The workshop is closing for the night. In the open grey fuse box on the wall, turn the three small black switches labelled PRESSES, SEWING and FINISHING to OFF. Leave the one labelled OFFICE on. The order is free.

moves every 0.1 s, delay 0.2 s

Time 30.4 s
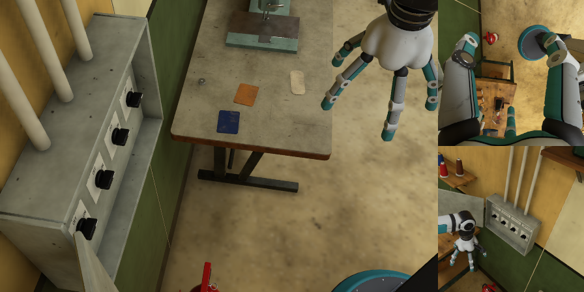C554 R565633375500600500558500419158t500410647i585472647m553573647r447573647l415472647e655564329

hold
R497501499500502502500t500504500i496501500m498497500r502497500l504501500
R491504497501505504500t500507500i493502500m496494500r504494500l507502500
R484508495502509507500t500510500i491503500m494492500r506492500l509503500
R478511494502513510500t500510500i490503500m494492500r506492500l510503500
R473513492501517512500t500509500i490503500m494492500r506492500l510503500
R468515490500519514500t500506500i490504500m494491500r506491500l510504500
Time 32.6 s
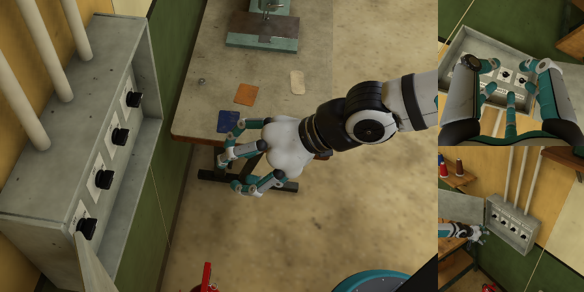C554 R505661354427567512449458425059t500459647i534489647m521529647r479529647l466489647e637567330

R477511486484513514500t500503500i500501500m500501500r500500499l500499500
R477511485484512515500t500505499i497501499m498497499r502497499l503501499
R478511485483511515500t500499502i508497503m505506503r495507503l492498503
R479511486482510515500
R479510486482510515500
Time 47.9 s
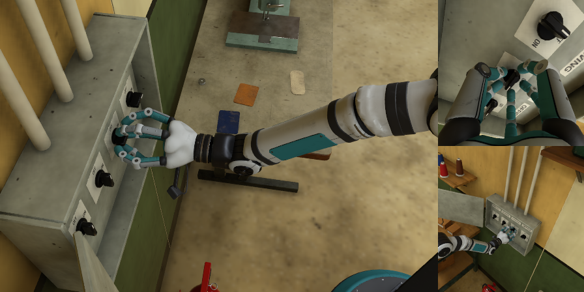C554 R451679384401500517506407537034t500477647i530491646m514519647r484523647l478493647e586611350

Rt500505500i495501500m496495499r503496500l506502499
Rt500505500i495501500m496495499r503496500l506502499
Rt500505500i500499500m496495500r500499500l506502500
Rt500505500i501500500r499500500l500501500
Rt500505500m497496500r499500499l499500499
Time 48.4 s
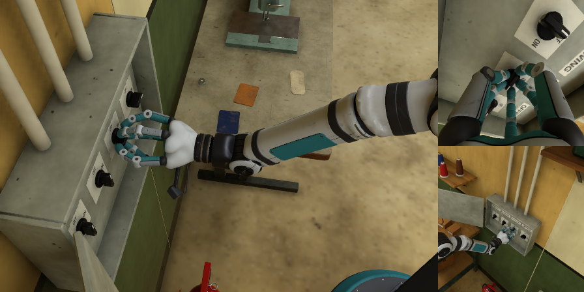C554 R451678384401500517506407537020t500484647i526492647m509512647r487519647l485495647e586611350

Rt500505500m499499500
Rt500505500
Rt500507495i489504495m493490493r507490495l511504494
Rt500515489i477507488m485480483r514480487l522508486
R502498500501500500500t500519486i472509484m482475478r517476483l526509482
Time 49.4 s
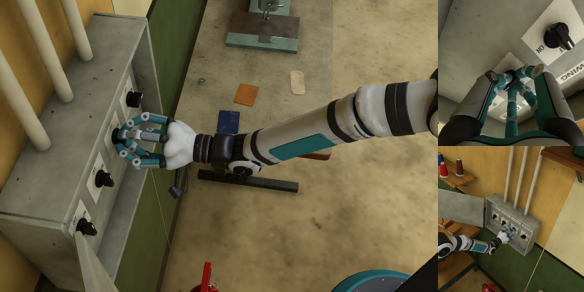C554 R451678384401500516501400506007t500491645i523498645m503511646r492512643l489492644e586611350

R504499502553501491500t500520486i471495484m491469476r513486488l523521479
R504498502553500491500i471493484l523523479
R504498502552500491500m492468476r514486488
R503497501547500492500t500520485i471495482l523523478
R503497501541500493500m491468475r512485488
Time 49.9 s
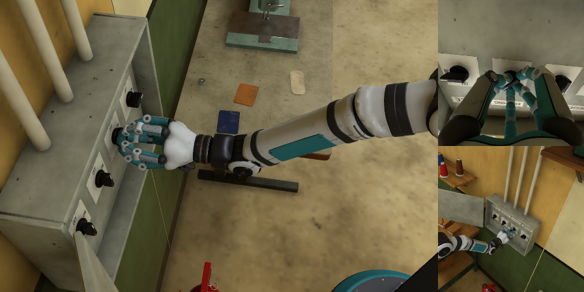C554 R451679384401500516487440421007t500491645i522497645m503511646r491512643l489492645e586611350

R503498500532500494500r510484489l523522478
R503498500523500496500i471503481r507482489
R503498500513500498500
Ri470499482m491468474r508484489l522524478
R503498500502500500500
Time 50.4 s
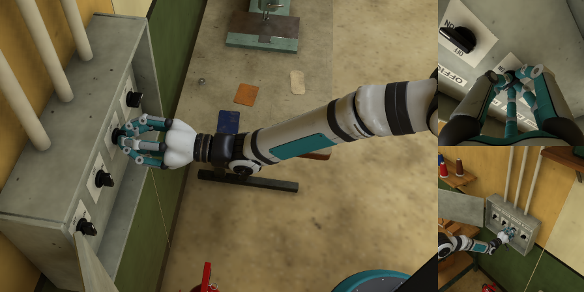C554 R451679384401500516484487402007t500491645i523496645m503510646r492513643l489493645e586611350

Rt500521485i470497482m492467474r509485490l522525478
Rt500517488i475500486m492471479r507488492l520520482
R504498499t500507496i490500496m496489494r503495498l508507495
R505498499t500499500i500500501m500501500r499500500l500500501
R506498499i500499500l499500500
R508498499t500500499i500499499m501500499r500500499
R510497498t500500499i500499499m500500499r500500499l500501499
R513498497t500498499i502499499m501501499r499501499l499500499
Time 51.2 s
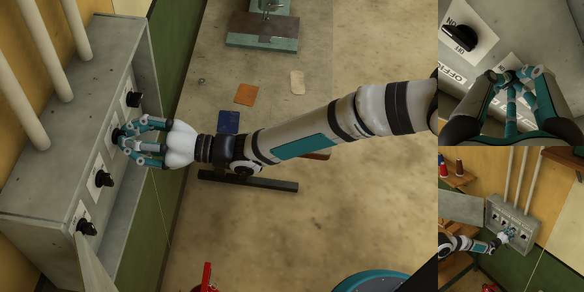C554 R452679384401500516484489402012t500489646i524496646m505513647r491514644l487491646e587610350

R518498496t500492500i506497500m505505499r496506501l494500499
R524499496t500487501i510495501m509509500r492510502l490499500
R531498495t500485501i512494501m511511500r490512502l487499501
R536499494t500485501i512494501m511511501r490512502l486498502
R538499493t500487500i512494500m509510500r491512501l486497501
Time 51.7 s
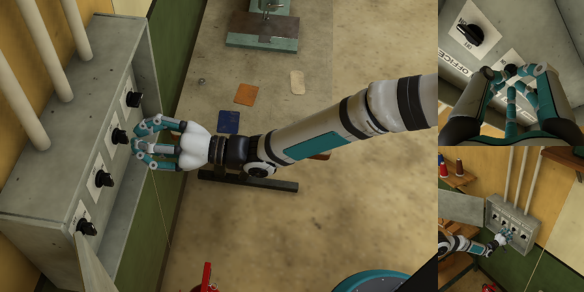C554 R461679383401500517484489402029t500479646i531492646m511518646r486521645l480491645e591603350

R538499493t500488500i512495500m508510500r491511501l487497500
R535499494t500491500i508497500m506507500r494508500l491498500
R530499495i504499500r497504500
R524498496i500500501r500501500
R518498497i498500500r501499500
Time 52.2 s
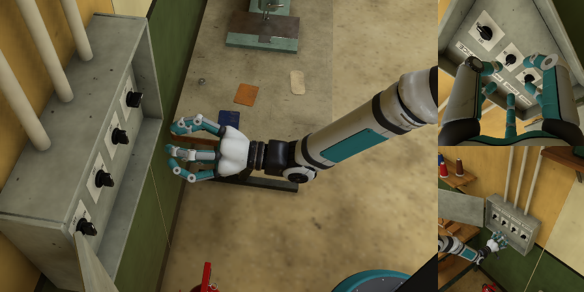C554 R481679379401500517484489402066t500460646i547485646m523532646r474536646l462488646e598594349

R513499497r502498500
R509499498i497501500r502497500
Ri497501500
Ri497501500
Ri497501500
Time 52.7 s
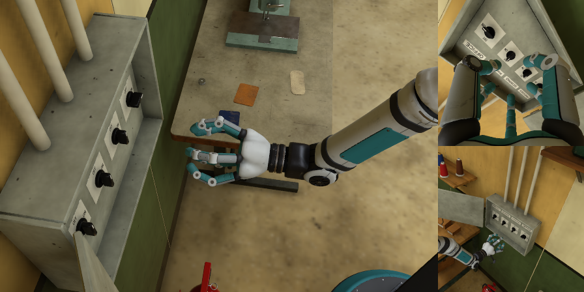C554 R488678378401500516484489402067t500459646i545485647m524533646r475535646l461488646e600592349

Ri497501500
Ri497501500
Ri497501500
hold
hold
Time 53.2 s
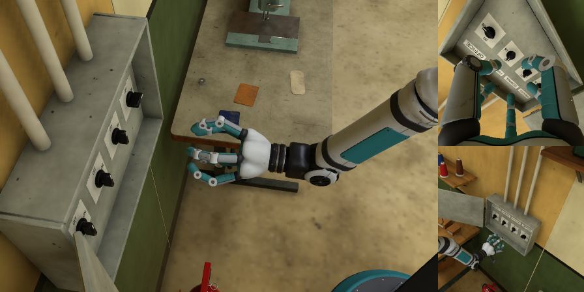C554 R488678378401500516484489402066t500459646i541487647m524533646r476534646l461488646e600592349

hold
hold
hold
hold
hold
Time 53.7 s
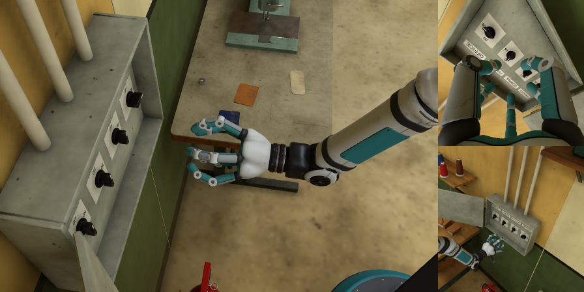C554 R488678378401500516484489402066t500459646i539487647m524533646r476534646l461488646e600592349

done
